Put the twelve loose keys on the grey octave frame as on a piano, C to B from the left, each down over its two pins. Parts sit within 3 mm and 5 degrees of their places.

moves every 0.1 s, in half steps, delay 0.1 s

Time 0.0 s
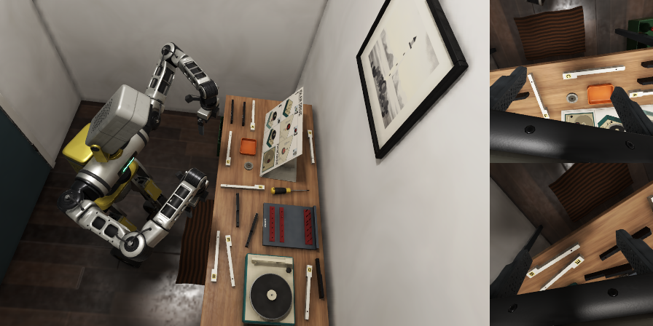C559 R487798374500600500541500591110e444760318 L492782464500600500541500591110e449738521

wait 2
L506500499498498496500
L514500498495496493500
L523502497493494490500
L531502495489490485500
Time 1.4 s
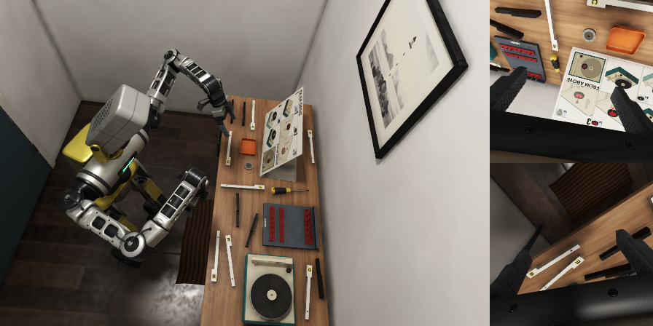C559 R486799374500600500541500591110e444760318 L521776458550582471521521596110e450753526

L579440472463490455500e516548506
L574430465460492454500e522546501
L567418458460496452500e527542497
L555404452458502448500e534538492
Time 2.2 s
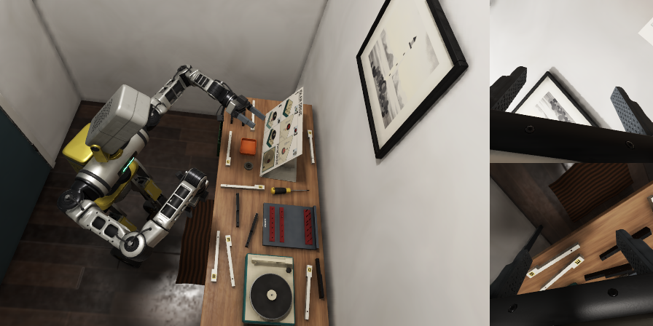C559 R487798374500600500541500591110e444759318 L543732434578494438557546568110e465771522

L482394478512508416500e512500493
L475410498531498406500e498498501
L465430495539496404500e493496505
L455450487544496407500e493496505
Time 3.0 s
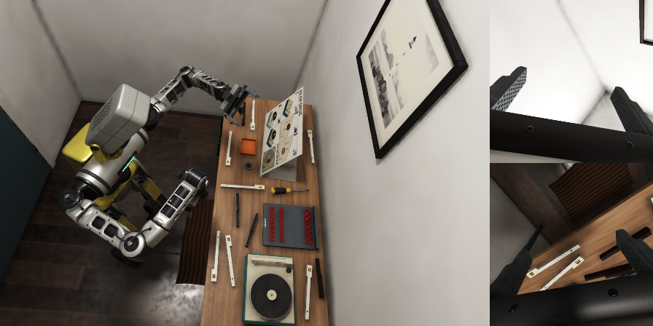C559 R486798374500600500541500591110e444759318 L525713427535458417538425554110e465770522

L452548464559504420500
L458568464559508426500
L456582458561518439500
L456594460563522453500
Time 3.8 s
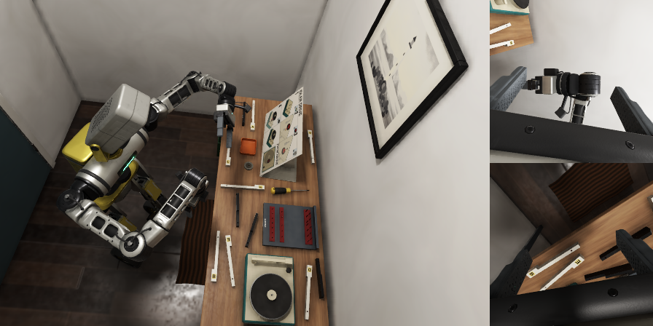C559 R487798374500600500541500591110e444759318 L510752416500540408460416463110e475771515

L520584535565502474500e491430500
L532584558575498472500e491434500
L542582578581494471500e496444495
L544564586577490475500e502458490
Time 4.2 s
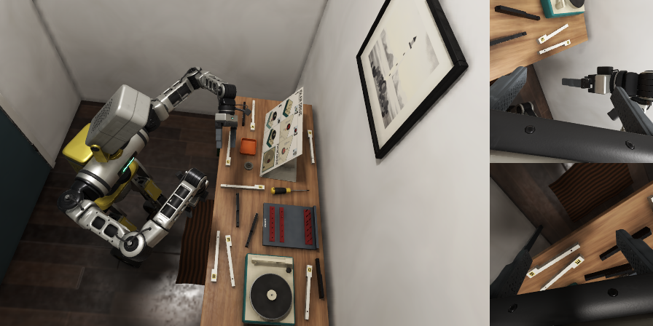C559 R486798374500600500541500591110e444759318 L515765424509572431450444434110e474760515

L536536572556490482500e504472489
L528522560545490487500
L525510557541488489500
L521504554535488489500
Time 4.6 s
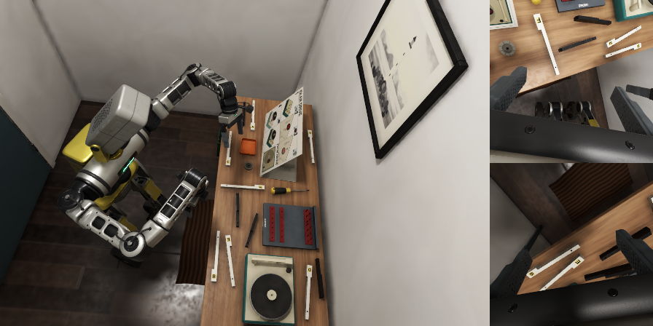C559 R486798374500600500541500591110e444759318 L522770439523590464452478415110e475756513

L518500547529488492500e498484496
L513498540524490494500e498484496
L508496529517492495500e498486496
L507496521512494497500e499492498
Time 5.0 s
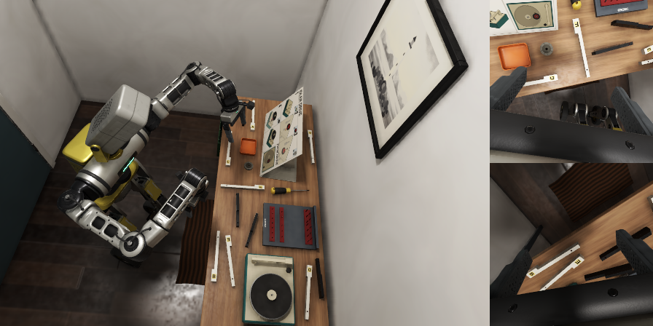C559 R486798374500600500541500591110e444759318 L525770448530594482458497409110e475753512

L503498512507498497500
L502500504
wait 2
B500500499
B500500495
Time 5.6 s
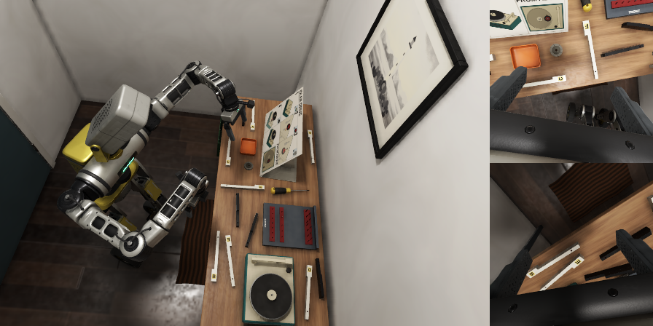C559 R486798374500600500541500591110e444759318 L525770450531594486458500409110e475752512

B499500489
B499500483
B499500477
B498500471
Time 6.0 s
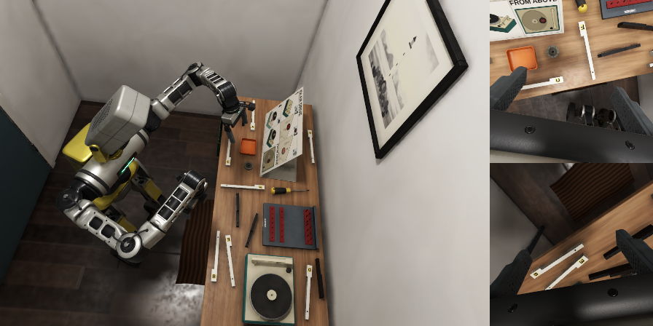C559 R485798370500600500545500589110e439759315 L526770445531594484455500411110e479752508

R499500498 B498500465
L499500498 B498500460
L501500497 B497500455
B497500450
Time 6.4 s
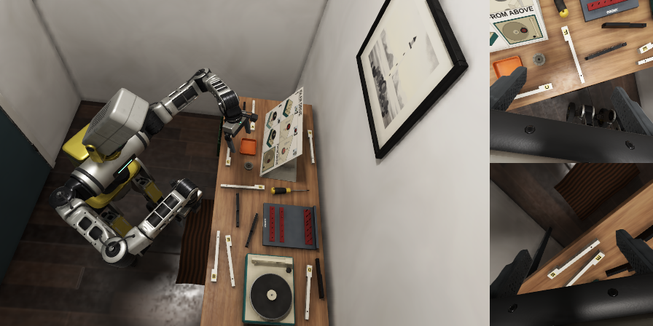C559 R478798361500600500555500584110e426759311 L528770429529594481445500417110e490752497

B497500445
B496500440
B496500436
B496501433
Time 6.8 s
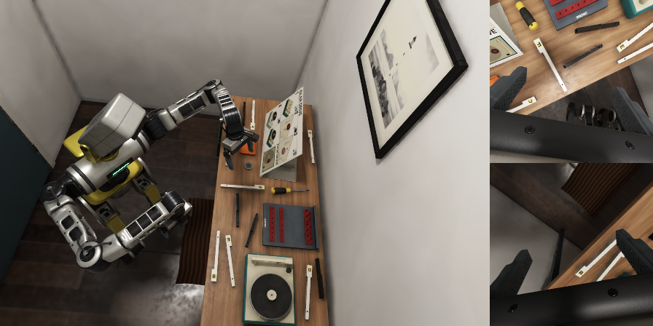C559 R464798345500600500570500571110e405759307 L528770402524594476429500429110e502752478

L499500498 B496501430
R500500500 B495500426
B495500423
R497500499 B495500421
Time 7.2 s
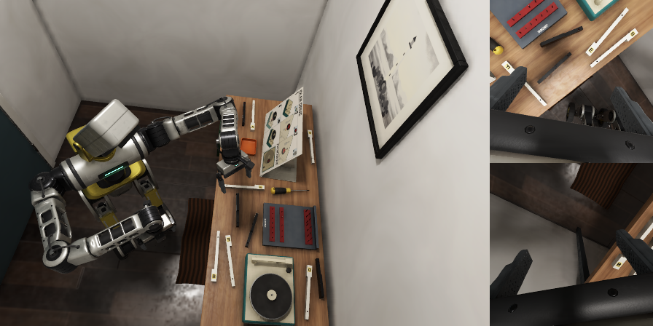C559 R448798333500600500583500556110e379759308 L522770377519594471417500445110e512752453

B495500420
B495501419
B495501418
B495500417
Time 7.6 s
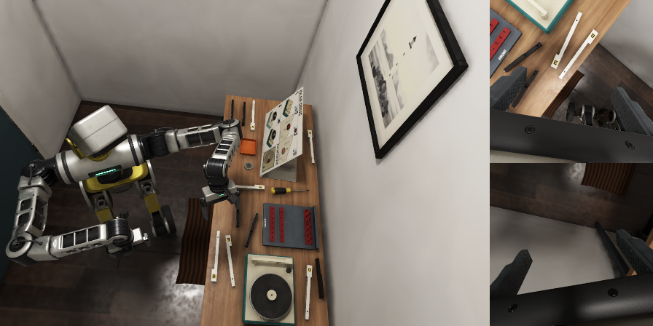C559 R425798323500600500594500533110e352759316 L507770347511594468406500467110e517752423

B495500416
B495501417
B495501418
B496500420
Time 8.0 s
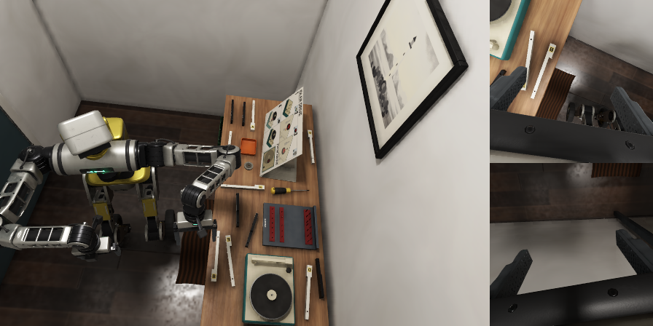C559 R399798319500600500600500508110e327759331 L484770321503594466400500493110e514752392

B496500421
B495500423
B495500426
L501498502500500500500 B496501429
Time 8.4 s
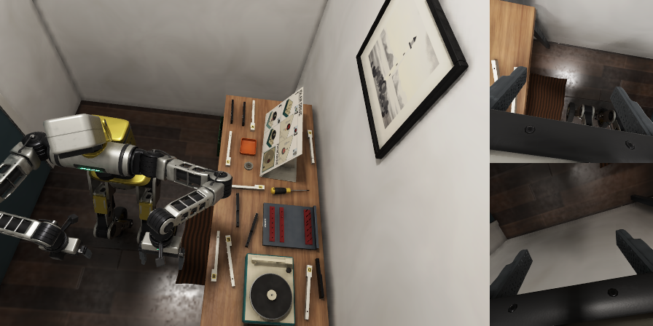C559 R375798322500600500599500484110e307759351 L458770303494594466401500517110e504752365

B496501432
B496500436
B496500440
R500500500 L500500500 B497500444
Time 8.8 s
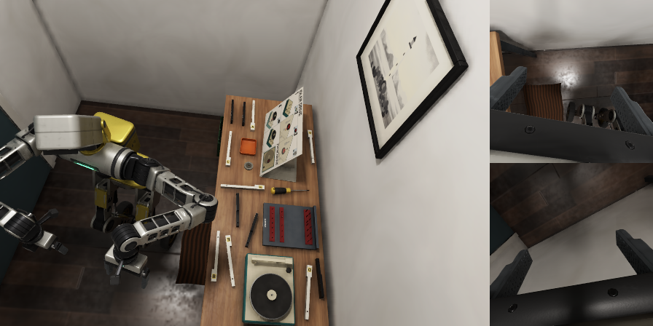C559 R355798328500600500593500464110e295759370 L432770293488594468407500537110e490752344

B497500449
B497500454
L503500501 B498500460
B498500465
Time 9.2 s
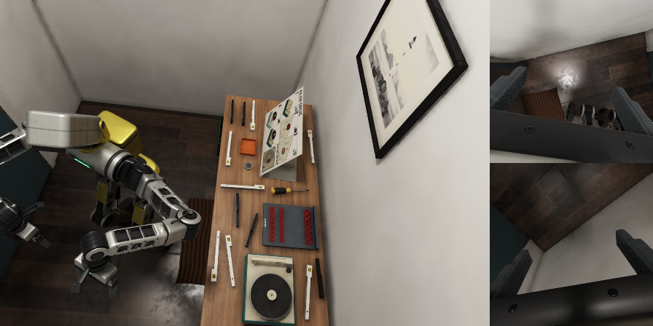C559 R341798336500600500586500450110e289759385 L413770289483594470414500551110e478752332

R502500499 B498500470
B498500476
B499500482
R501500497 L502500499 B500500488
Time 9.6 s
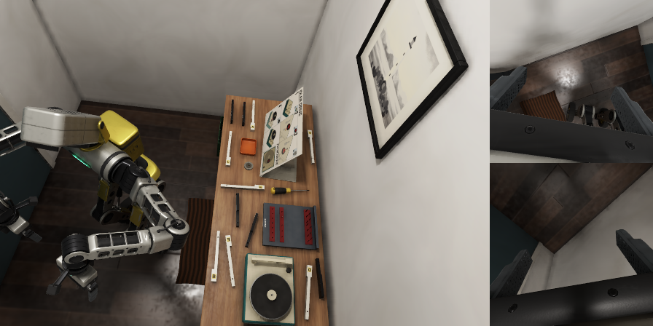C559 R334798341500600500582500442110e287759393 L401770288480594472418500558110e471752326

B500500494
B497500499
B490500500
B481500500
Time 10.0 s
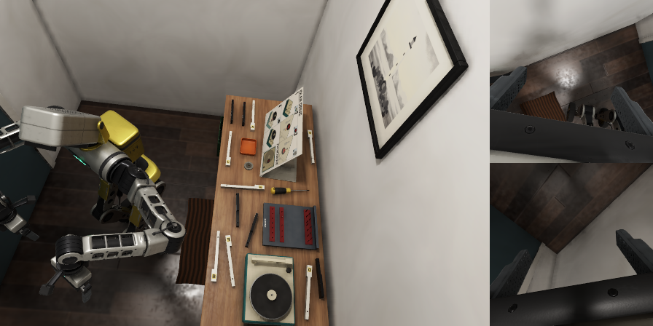C559 R334799342500600500581500441110e288759396 L400770288480594472419500559110e471752326

B472500500
B463500500
B456500500
B449500500
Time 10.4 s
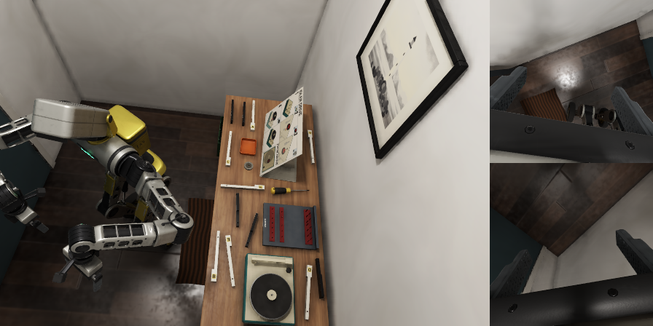C559 R342799353500600500581500441110e297759408 L408770299480594472419500559110e481752339

B443500500
B439500500
B436500501
B434500501
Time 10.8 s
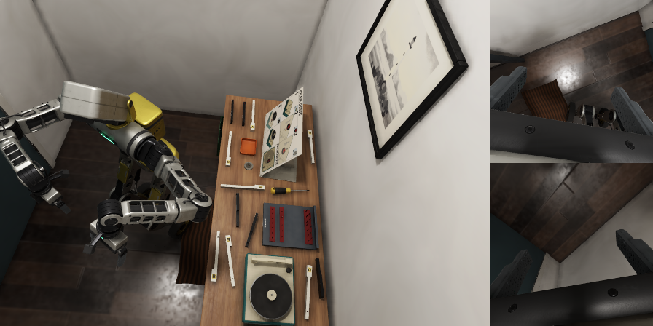C559 R357798374500600500581500441110e313759430 L423770321480594472419500559110e497752361

B433500500
B434500500
B435500500
B439500500
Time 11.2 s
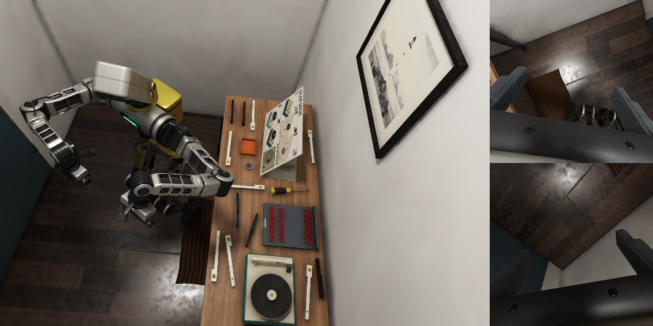C559 R375798398500600500581500441110e330759454 L441770345480594472419500559110e514752385

B443500500
B449500500
B455500500
B463500501
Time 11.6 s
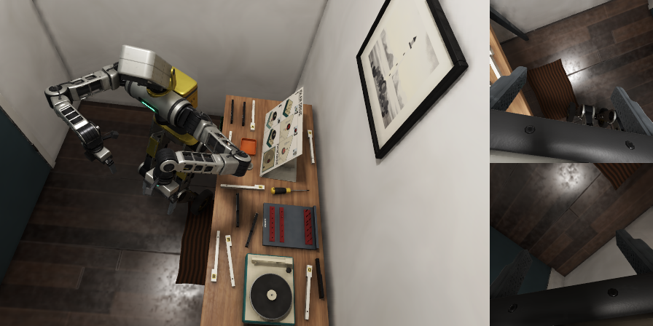C559 R391798420500600500581500441110e344759473 L457770367480594472419500559110e528752404

B471500501
B480500500
B489500500
hold
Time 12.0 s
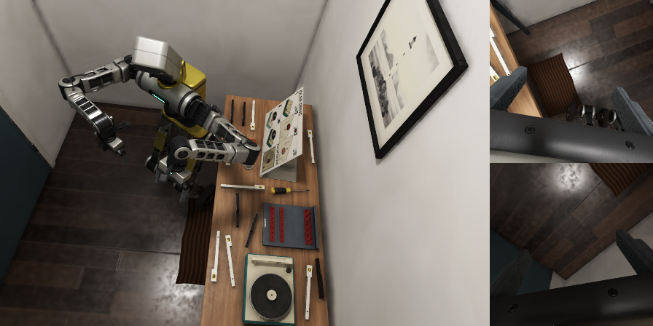C559 R396798428500600500581500441110e350759480 L463770374480594472419500559110e534752412

B501500505
B501500511
B500500517
B499500523
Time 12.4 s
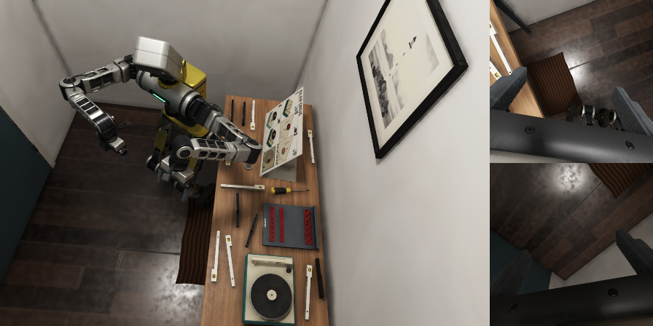C559 R398799426500600500582500443110e351759477 L466770374481594472418500557110e536752414

L503500501 B499500529
R502500499 L503500501500498500500 B499500535
B500500540
B500500546
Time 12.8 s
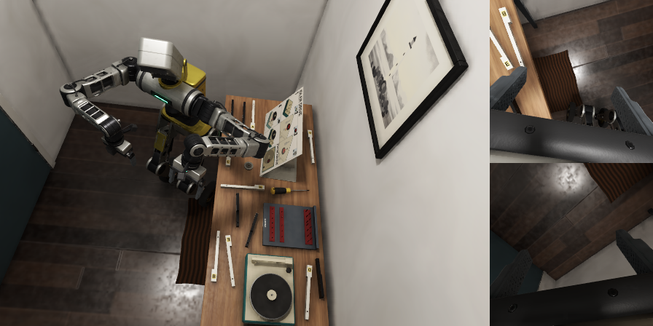C559 R407798421500600500587500452110e355759467 L479770377484594470412500548110e547752424

B500500551
B500500555
B500500559
B500500564
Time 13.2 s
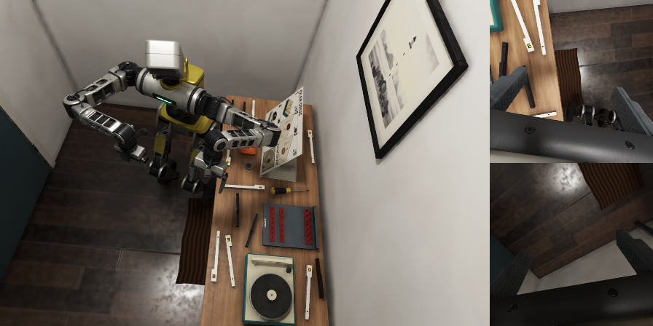C559 R422798415500600500594500466110e364759451 L501770383489594468406500533110e560752441

B500500568
L503500501 B500500571
B500500573
B500500576
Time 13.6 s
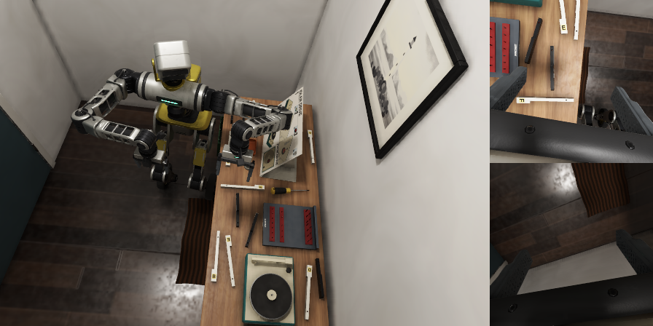C559 R446798411500600500600500490110e379759433 L531770398497594466400500510110e573752466

R503500501 B500500579
B500500581
R500500500 B500500582
B500500582
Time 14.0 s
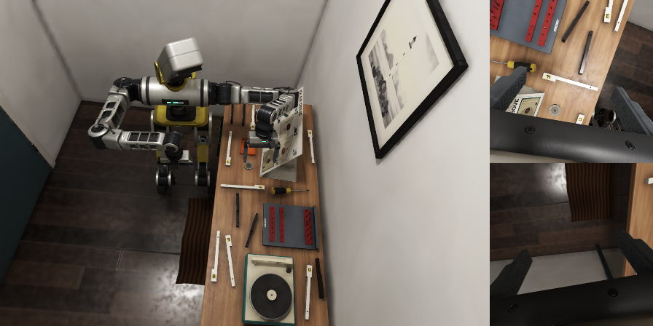C559 R469798412500600500599500512110e402759417 L553770418504594466401500488110e580752498

B500500583
B500500583
B500500582
B500500581
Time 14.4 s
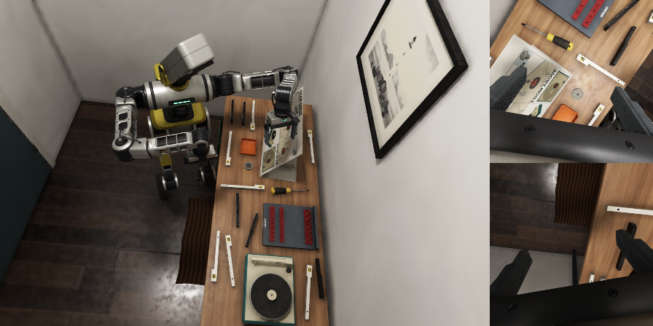C559 R493798419500600500593500537110e427759407 L574770447513594468407500463110e580752531

B500500581
B500500579
B500500576
B500500573
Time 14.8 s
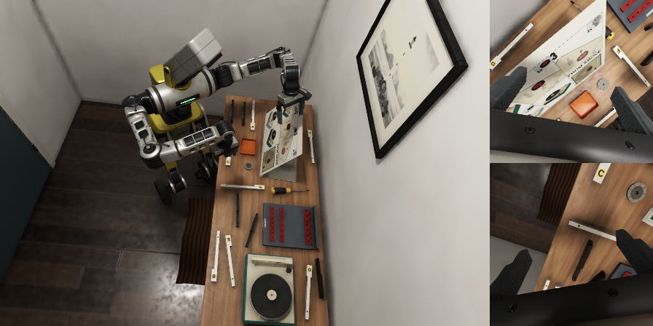C559 R515798432500600500581500559110e453759404 L586770479520594472419500441110e571752561

B500500571
B500500568
B500500564
B500500559
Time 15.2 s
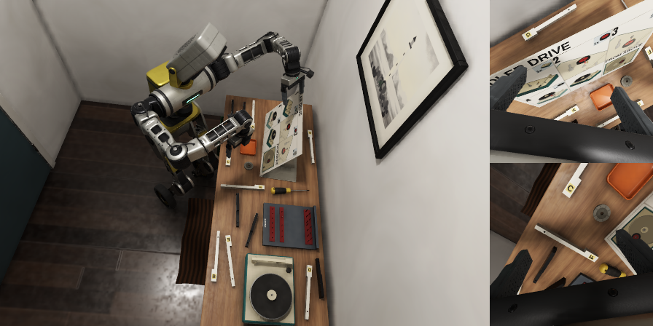C559 R530798448500600500566500575110e476759407 L590770509526594477434500425110e558752585

L499500498 B500500554
B500500550
B500500545
B500500540
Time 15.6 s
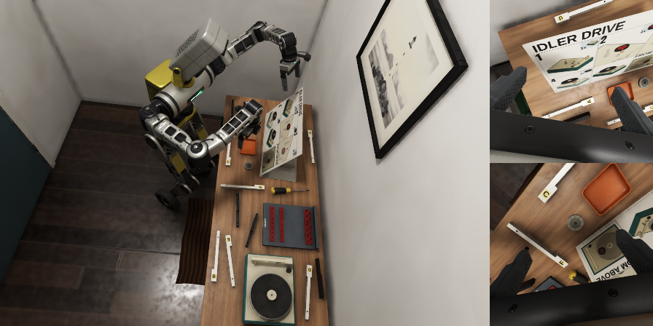C559 R541798463500600500552500586110e492759412 L588770533530594482449500414110e545752601

R499500498 B500500534
B500500529
L501500497 B500500523
B500500517
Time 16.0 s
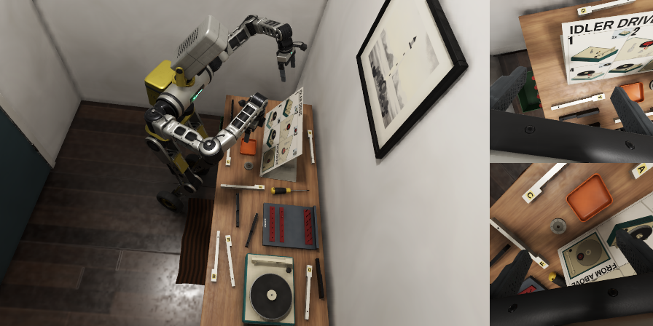C559 R545798471500600500544500590110e501759416 L586770546531594485457500410110e537752609

R499500498 B500500511
hold
hold
hold
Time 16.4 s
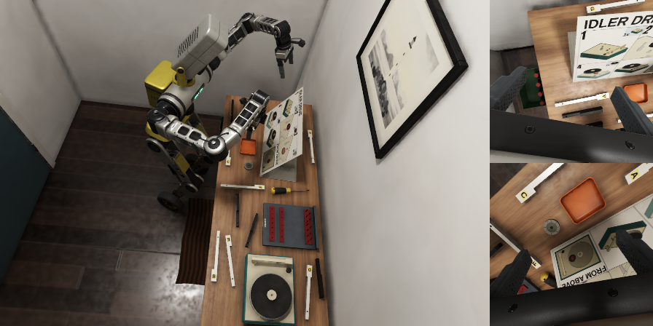C559 R545798473500600500542500591110e503759417 L585770548531594486459500409110e535752610

hold
hold
R491496484499502498500e487486484 L512512502498508496462
R479490468498504496500e470474465 L525526502496516491500
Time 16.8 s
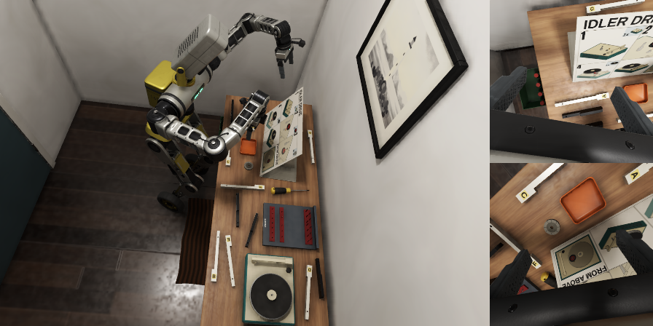C559 R545798471500600499542500591110e501758415 L586771548532594485456500410110e535753611

R470484450499508494500e457478451 L538538501492524486500
R459480435499512492500 L551550502488532483500
R450476419497516488500 L563566510486536482500
R445474408494520487500 L569578518484538483500
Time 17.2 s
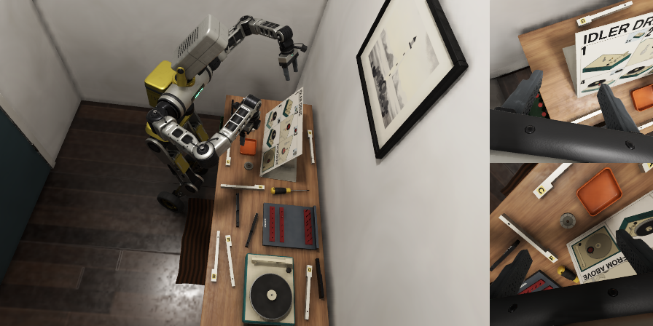C559 R536794457507600498550498587110e489755402 L597782549537588469437499422072e532761615

R443472403494524485500 L565580524482546484500
R442470401491524484500 L557580525478552485500
R443470403491524484500 L549578513474554485500
R443472405492524486500e397500460 L544574496472554486500
